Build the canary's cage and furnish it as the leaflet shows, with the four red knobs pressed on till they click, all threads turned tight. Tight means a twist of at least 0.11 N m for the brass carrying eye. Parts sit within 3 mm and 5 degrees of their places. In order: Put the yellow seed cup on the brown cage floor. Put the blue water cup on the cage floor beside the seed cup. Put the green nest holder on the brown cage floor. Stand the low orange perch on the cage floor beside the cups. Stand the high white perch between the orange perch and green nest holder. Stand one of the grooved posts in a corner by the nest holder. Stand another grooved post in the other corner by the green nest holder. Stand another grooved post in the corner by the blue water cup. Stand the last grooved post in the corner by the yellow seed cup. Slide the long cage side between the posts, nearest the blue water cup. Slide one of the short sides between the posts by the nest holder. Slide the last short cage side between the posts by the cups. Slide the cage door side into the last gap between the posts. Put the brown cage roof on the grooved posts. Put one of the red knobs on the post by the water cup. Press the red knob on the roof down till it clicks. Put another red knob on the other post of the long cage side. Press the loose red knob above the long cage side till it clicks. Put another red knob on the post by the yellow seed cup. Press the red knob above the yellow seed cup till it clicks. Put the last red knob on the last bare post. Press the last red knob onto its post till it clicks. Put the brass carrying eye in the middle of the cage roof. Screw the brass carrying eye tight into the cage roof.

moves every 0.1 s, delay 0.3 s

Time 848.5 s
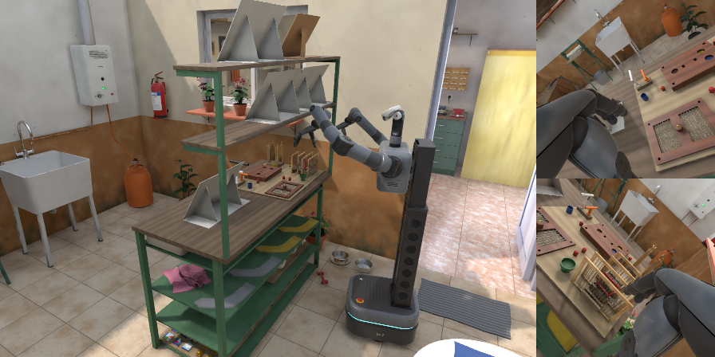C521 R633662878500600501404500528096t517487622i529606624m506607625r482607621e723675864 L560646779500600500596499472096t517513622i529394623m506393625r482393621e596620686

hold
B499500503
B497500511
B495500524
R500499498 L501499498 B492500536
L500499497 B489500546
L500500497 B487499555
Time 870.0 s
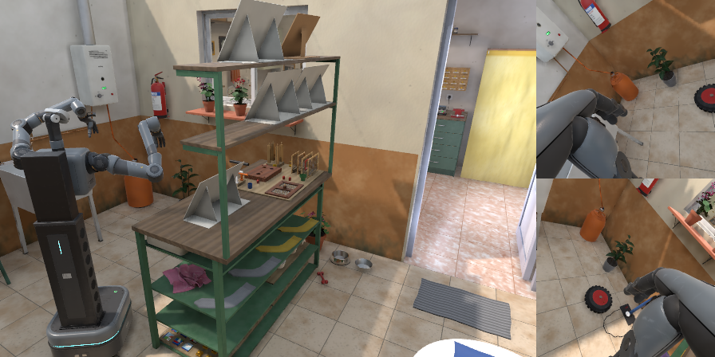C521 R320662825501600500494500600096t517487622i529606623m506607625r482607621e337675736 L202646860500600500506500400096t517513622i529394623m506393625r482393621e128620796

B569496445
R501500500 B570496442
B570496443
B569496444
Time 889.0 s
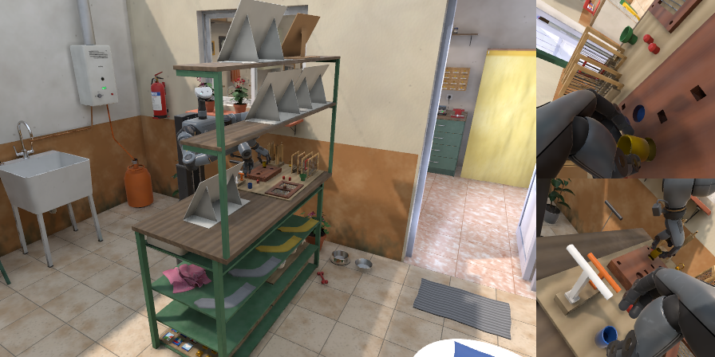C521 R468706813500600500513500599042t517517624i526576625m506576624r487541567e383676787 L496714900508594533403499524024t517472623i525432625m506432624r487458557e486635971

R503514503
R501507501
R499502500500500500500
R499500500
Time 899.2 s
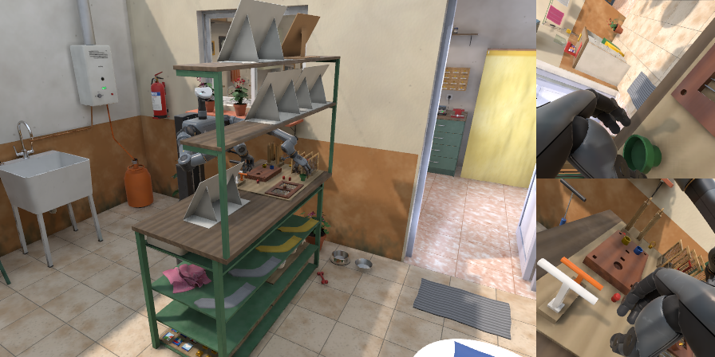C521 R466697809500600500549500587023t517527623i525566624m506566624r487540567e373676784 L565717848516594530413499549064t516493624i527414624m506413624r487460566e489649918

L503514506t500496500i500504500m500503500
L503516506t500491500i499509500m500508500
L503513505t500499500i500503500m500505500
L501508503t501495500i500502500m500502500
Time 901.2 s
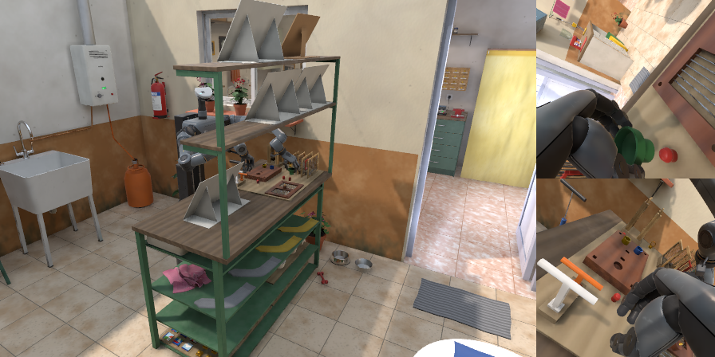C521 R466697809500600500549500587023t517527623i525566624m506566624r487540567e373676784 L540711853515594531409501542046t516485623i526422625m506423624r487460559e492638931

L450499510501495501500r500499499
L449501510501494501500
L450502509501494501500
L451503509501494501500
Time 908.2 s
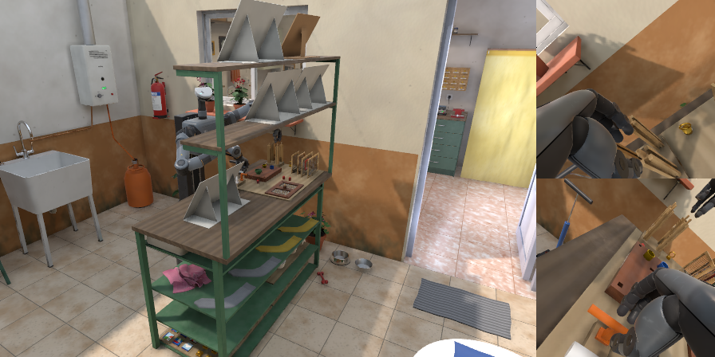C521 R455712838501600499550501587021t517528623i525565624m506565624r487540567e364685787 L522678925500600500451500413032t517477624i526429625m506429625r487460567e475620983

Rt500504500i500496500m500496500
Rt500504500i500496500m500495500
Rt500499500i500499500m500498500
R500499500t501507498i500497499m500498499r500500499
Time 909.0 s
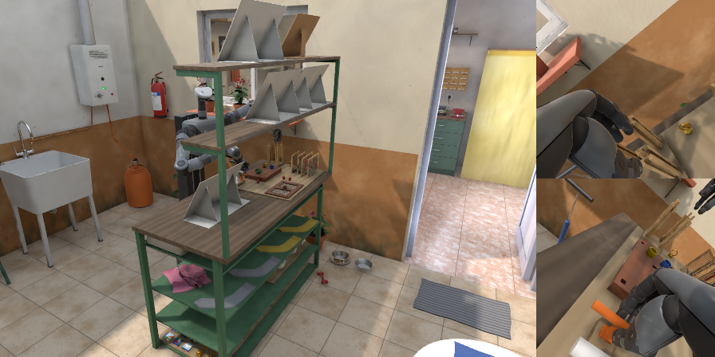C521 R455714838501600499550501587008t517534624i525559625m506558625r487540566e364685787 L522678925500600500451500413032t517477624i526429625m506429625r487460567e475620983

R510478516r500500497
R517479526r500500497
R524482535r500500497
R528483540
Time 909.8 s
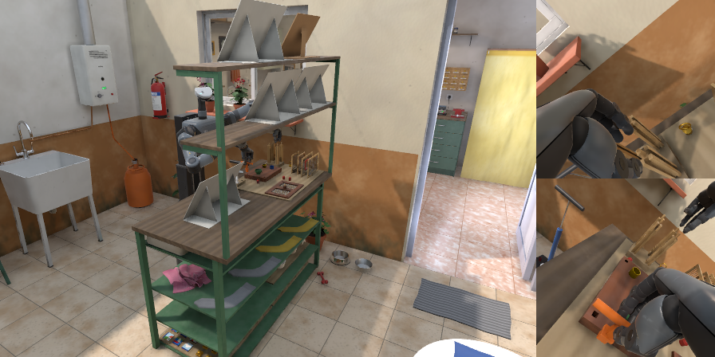C521 R470696858500600499550501587006t517536623i525559624m506558624r487541559e390681792 L522678925500600500451500413032t517477624i526429625m506429625r487460567e475620983

R537509536
R535512533
R530513528
R525513522
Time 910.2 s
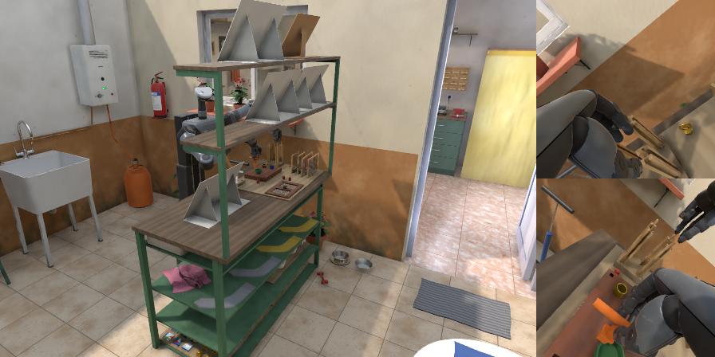C521 R484696873500600500549500587006t517536623i525559624m506558624r487542557e408678804 L522678925500600500451500413032t517477624i526429625m506429625r487460567e475620983

R517511514
R510509508
R505505503
hold
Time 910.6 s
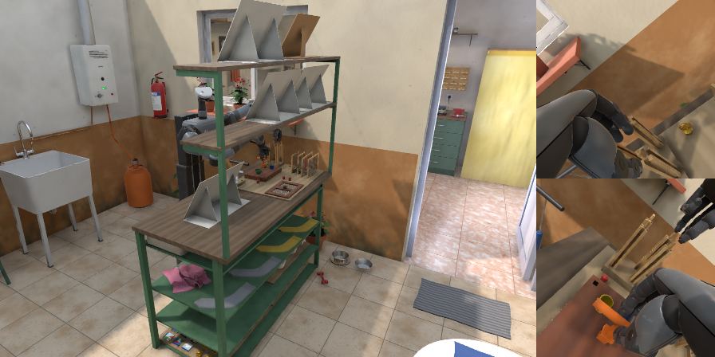C521 R497702885500600500549500587006t517536623i525559624m506558624r486542557e417677814 L522678925500600500451500413032t517477624i526429625m506429625r487460567e475620983

hold
hold
R500501499500499500500
R501502499500497501500
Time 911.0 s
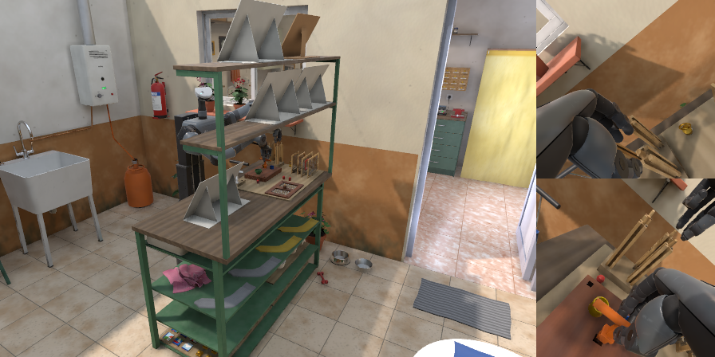C521 R498703886501600500549500587006t517536623i525559624m506558624r486542557e417677815 L522678925500600500451500413032t517477624i526429625m506429625r487460567e475620983

R501503500500497502500
R500504500500497501500
R500505499500498501500
R500506500
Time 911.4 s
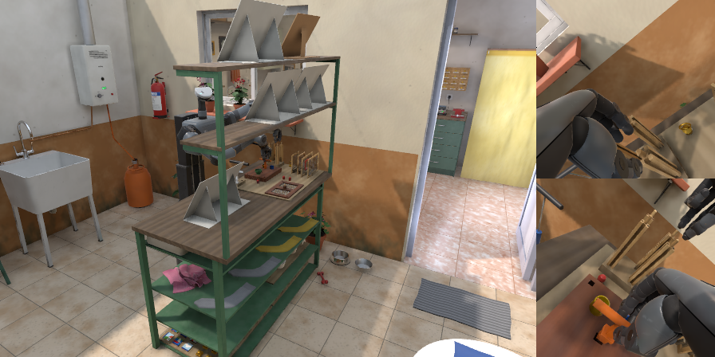C521 R498704885499600500546500589006t517536623i525559624m506558624r486542557e418677815 L522678925500600500451500413032t517477624i526429625m506429625r487460567e475620983

R500506500
R500506500
R500505500
R500505500
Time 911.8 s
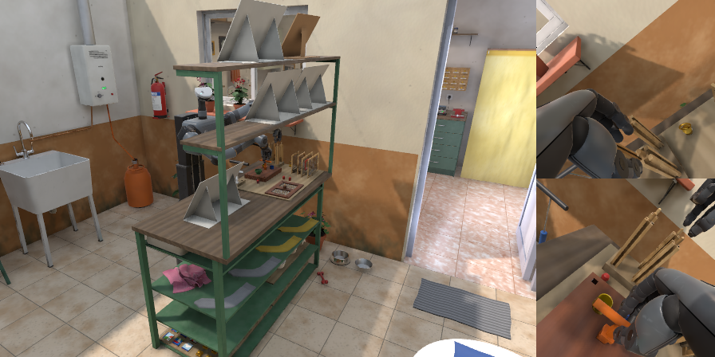C521 R498707885498600500545501589006t517536623i525559624m506558624r486542557e418677816 L522678925500600500451500413032t517477624i526429625m506429625r487460567e475620983

R500505500
R499505500
R499505500
R500506500
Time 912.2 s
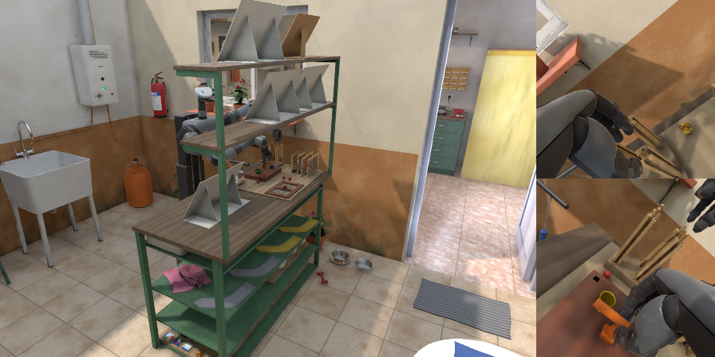C521 R499709885498600500545501589006t517536623i525559624m506558624r486542557e417678816 L522678925500600500451500413032t517477624i526429625m506429625r487460567e475620983

R500505500
hold
hold
R500501500t501509497i500495498m500496498
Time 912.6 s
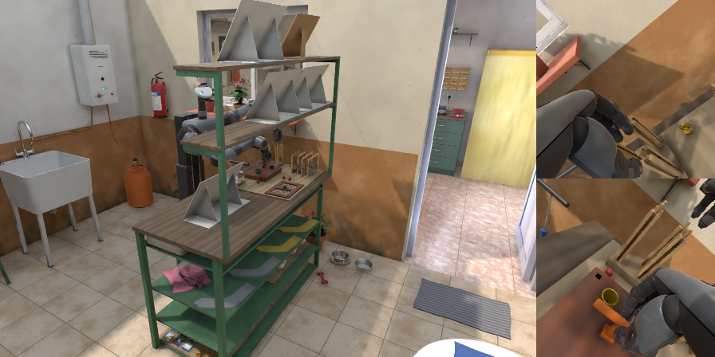C521 R499711885498600500545501589006t517536623i525559624m506558624r486542557e417679816 L522678925500600500451500413032t517477624i526429625m506429625r487460567e475620983

R500500499t500499500i500499500m500499500
Ri500501500m500501500
R500499499t500499500i500502500m500502500
R500491500t500499500i500502500m500503500
R500483500t500498500i500503500m500503500
R497480497t500494500i501506500m500506500r500499504
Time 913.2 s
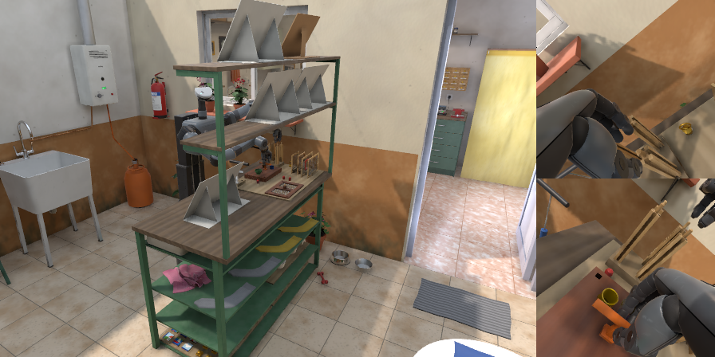C521 R499711885498600500545501589009t517534623i525560624m506559624r486542557e417679816 L522678925500600500451500413032t517477624i526429625m506429625r487460567e475620983

R494481492r500499505
R487484483i500503500m500504500r500500506
R479486474r500499506
R472489466500501500500
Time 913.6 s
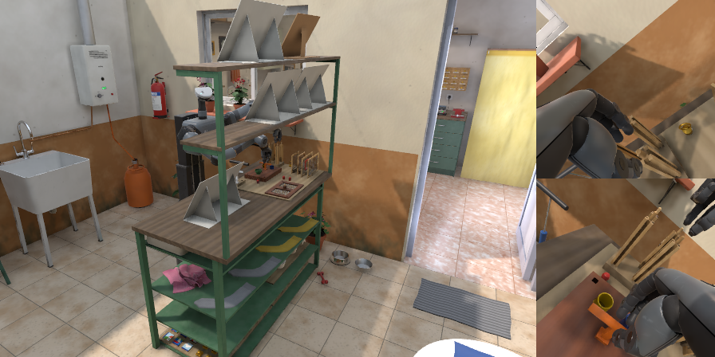C521 R498704884498600500545501589017t517530623i525565624m506564624r487542559e417677814 L522678925500600500451500413032t517477624i526429625m506429625r487460567e475620983

R468491461r500499503
R466493459500501500500
R466495459r500500501
R466497459500501501500
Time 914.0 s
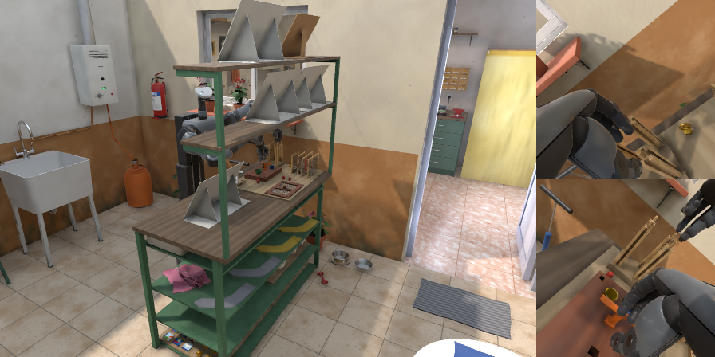C521 R488699872499600500546500589022t517528623i525566624m506566624r487540565e406679802 L522678925500600500451500413032t517477624i526429625m506429625r487460567e475620983

R466498459500502501500
R466498458
R466499458
R467499459500501500500
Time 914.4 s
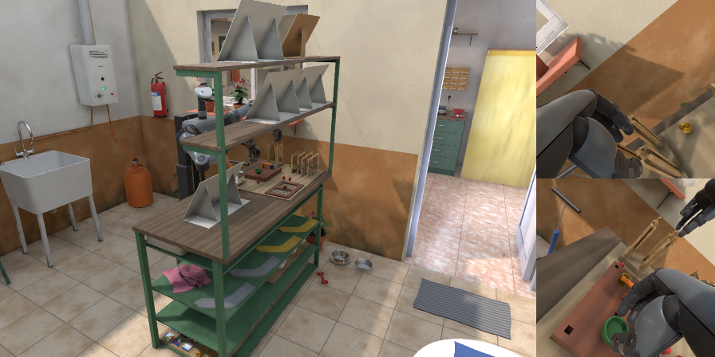C521 R473696854500600500547500588022t517528623i525566624m506566624r487540566e388681791 L522678925500600500451500413032t517477624i526429625m506429625r487460567e475620983

R469498461
R473498466500501501500
R478500472
R485501480
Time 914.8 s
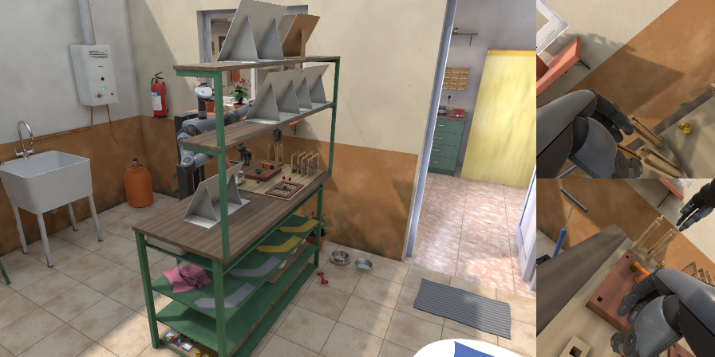C521 R456695835501600500549500587022t517528623i525566624m506566624r487540566e368680785 L522678925500600500451500413032t517477624i526429625m506429625r487460567e475620983

R490502487
R495501494
hold
hold
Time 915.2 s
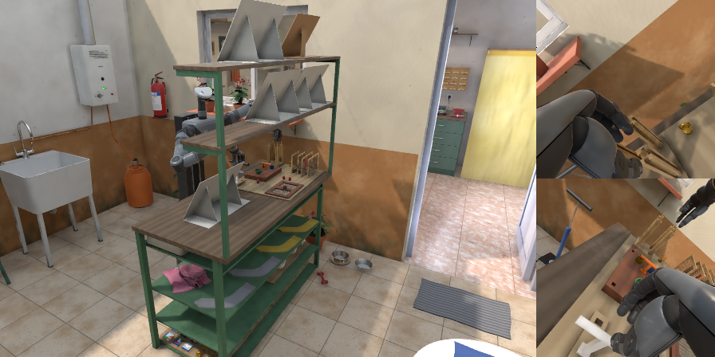C521 R449695826501600500549500587022t517528623i525566624m506566624r487540566e358678783 L522678925500600500451500413032t517477624i526429625m506429625r487460567e475620983

R501506500
R500511500499500500500
R500514500 L500500500
R500515500t500501500i500498500m500498500
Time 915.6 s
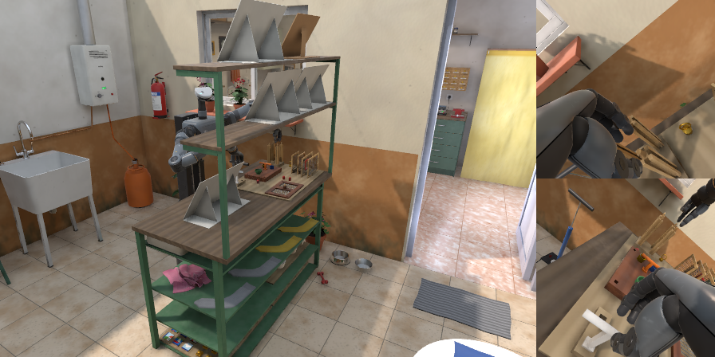C521 R448697825500600500549500587022t517528623i525566624m506566624r487540566e358678783 L522678925500600500451500413032t517477624i526429625m506429625r487460567e475620983

R500514500t500504500i500496500m500495500
R500510501
Ri500496500m500495500
R499501500t500503500i500496500m500495500
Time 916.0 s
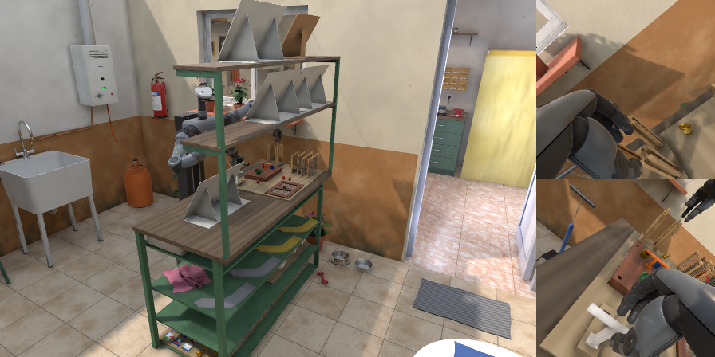C521 R448702825500600499549501587021t517528623i525565624m506565624r487540566e356680784 L522678925500600500451500413032t517477624i526429625m506429625r487460567e475620983

Ri500496500m500495500
Rt500503500i500496500m500495500
Rt500499500i500496500m500495500
R500499500i500499500m500499500
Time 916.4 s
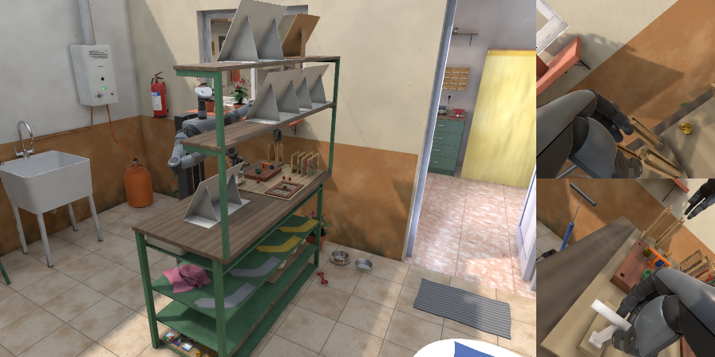C521 R448704825500600499549501587011t517532623i525560624m506559625r487540566e356680785 L522678925500600500451500413032t517477624i526429625m506429625r487460567e475620983

R500492500t501507498i500498499m500497498r500500499
R500483500t502516495i500495498m500495496r500500497
R502477502t502521493i499492497m500492495
R504474506t502518494r500500497
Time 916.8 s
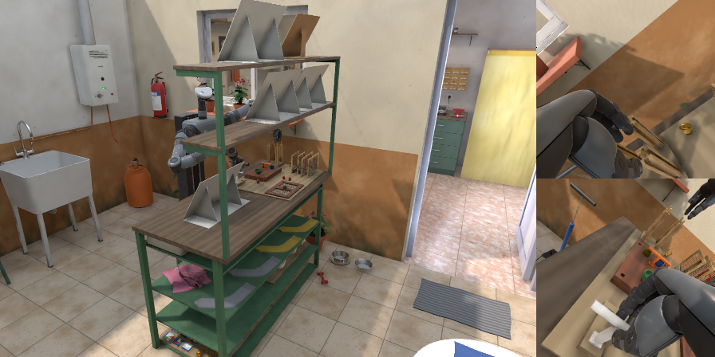C521 R448704825500600499549501587010t517531623i524558625m506556625r487540566e356680784 L522678925500600500451500413032t517477624i526429625m506429625r487460567e475620983

R510472514r500500497
R517471522i499491496
R523473528r500500497
R527476533r500500497
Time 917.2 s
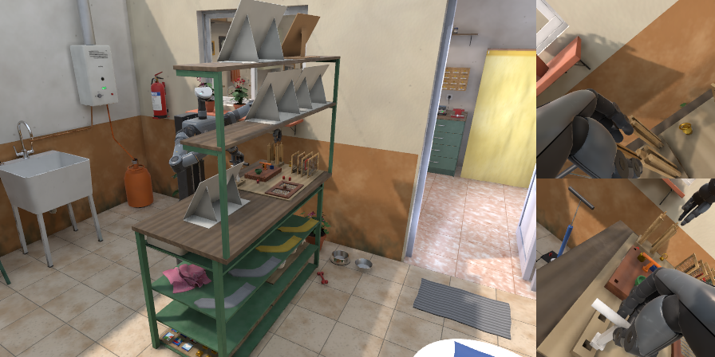C521 R449693827500600499549501587006t517535623i524558624m506556624r487540563e362677783 L522678925500600500451500413032t517477624i526429625m506429625r487460567e475620983

R529481536
R531486537i499491497r500501498
R533491538
R534496537
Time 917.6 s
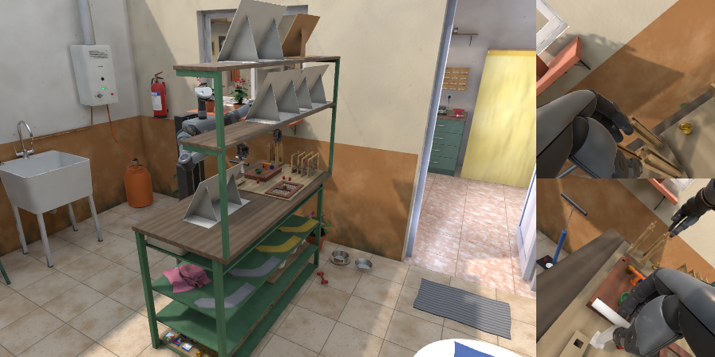C521 R460682840500600499549501587006t517535623i524558624m506556624r487541559e382673785 L522678925500600500451500413032t517477624i526429625m506429625r487460567e475620983

R535501536m500492497r500501499
R534507536
R531515534
R527521530
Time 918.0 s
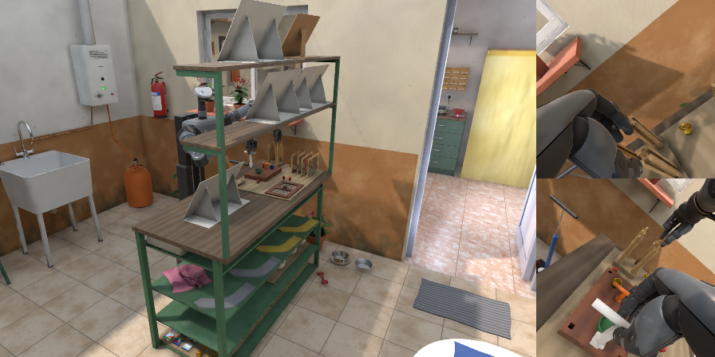C521 R475679856499600499549501587006t517535623i525558624m506556624r487541558e401669793 L522678925500600500451500413032t517477624i526429625m506429625r487460567e475620983

R520524521
R513525513
R506521506
R502515502
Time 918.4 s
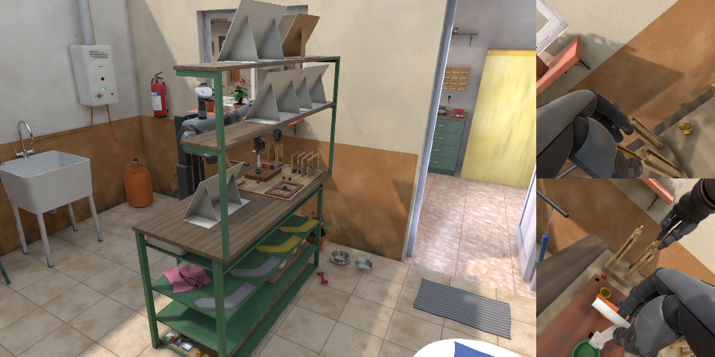C521 R488686870499600499549501587006t517535623i525558624m506556624r487542557e411670802 L522678925500600500451500413032t517477624i526429625m506429625r487460567e475620983

R500508499
hold
hold
hold
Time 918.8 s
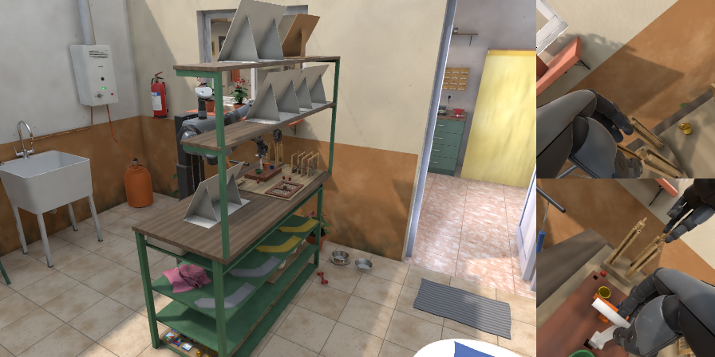C521 R491694872500600499549501587006t517535623i524558624m506556624r487542557e411673804 L522678925500600500451500413032t517477624i526429625m506429625r487460567e475620983

R500500500500499500500
R500501500500497501500
R501502501500496502500
R501502501500495503500
R500503501500496502500
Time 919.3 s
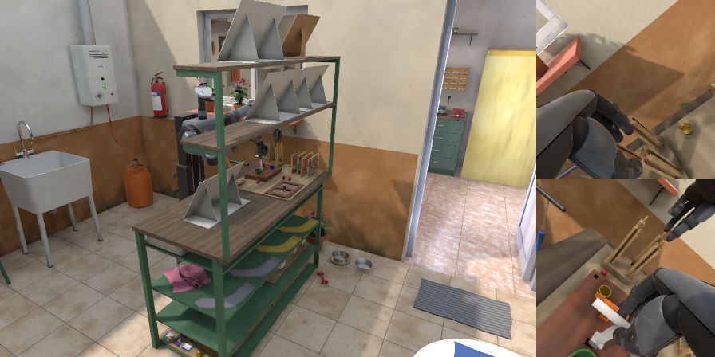C521 R491694872500600499548501588006t517535623i525558624m506556624r487542557e411673804 L522678925500600500451500413032t517477624i526429625m506429625r487460567e475620983

R500504500500498501500
R500505499
R500505499
R500505500
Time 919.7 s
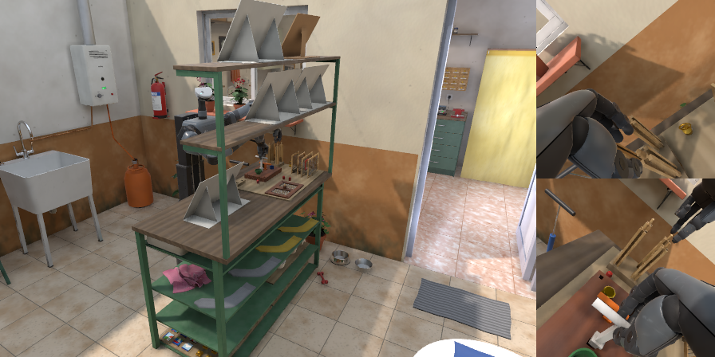C521 R491695873497600499543502590006t517535623i525558624m506556624r487542557e413673805 L522678925500600500451500413032t517477624i526429625m506429625r487460567e475620983

R499505501
R499505500
R500505500
R500505500
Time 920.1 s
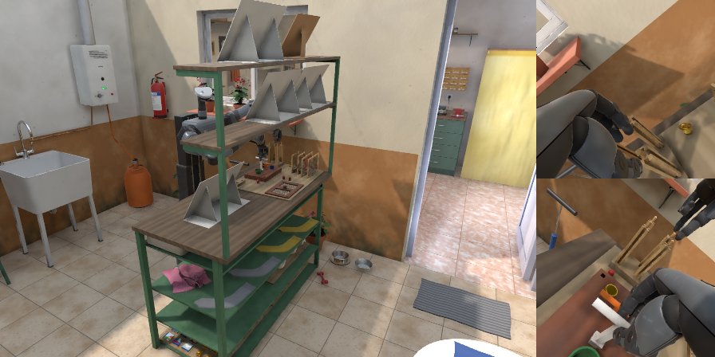C521 R491697873496600500543502590006t517535623i525558624m506556624r487542557e412674806 L522678925500600500451500413032t517477624i526429625m506429625r487460567e475620983

R500505500
R500505500
R500504500
R500503500
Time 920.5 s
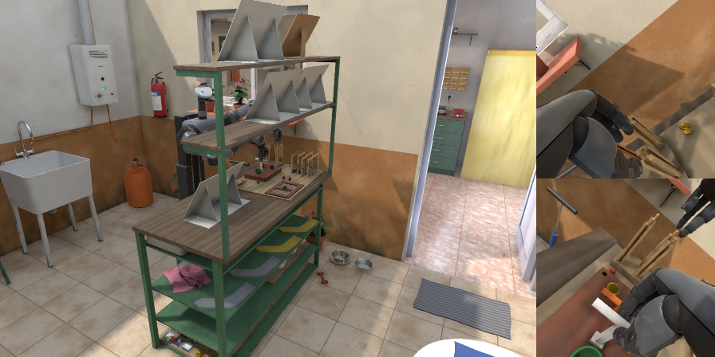C521 R491700873496600499543502590006t517535623i525558624m506556624r487542557e412675806 L522678925500600500451500413032t517477624i526429625m506429625r487460567e475620983

hold
hold
Rt500509497i500495498m500496498 L501507500
R501500500t500499500i500499500m500499500 L502514499
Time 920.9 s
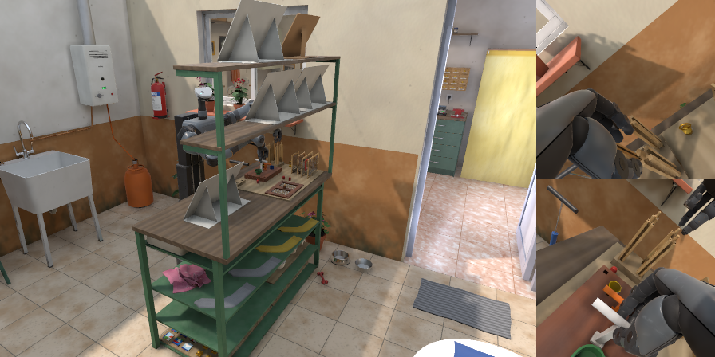C521 R491701873496600499543502590006t517535623i525558624m506556624r487542557e412675806 L522678925500600500451500413032t517477624i526429625m506429625r487460567e475620983

Ri500501500m500501500 L501518499
R500499500t500499500i500502500m500502500 L501519499e502500498
R500492500t500499500i500503500m500503500 L500519500
R500484499t500498500i500503500m500503500 L500518500t500496500i500503500m500503500
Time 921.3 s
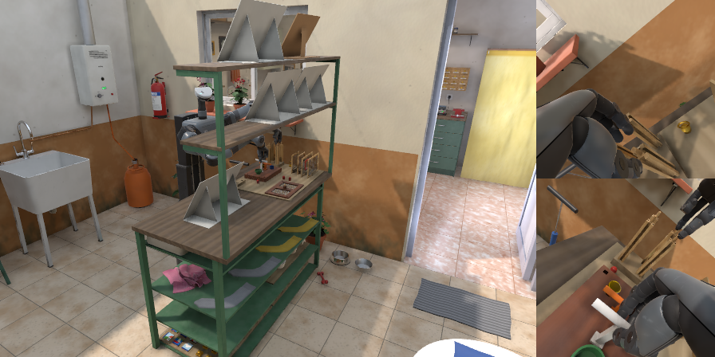C521 R492701873496600499543502590008t517533623i525559624m506556625r487542557e412675806 L523683925500600500451500413032t517477624i526429625m506429625r487460567e475621982

R500480497t500494500i501506500m500509500r500499503 L499517500t500491500i499509500m500509500
R499480493500502500500r500498506 L499513500t500496500i500505500m500504500
R497483485500506500500t500497500r500498507 L500507500t501493499i500503499m500503499r500500499
R495487476500510500500t500498500i500502500m500503500r500499506 Lt501487496i500506498m500506497r500500497
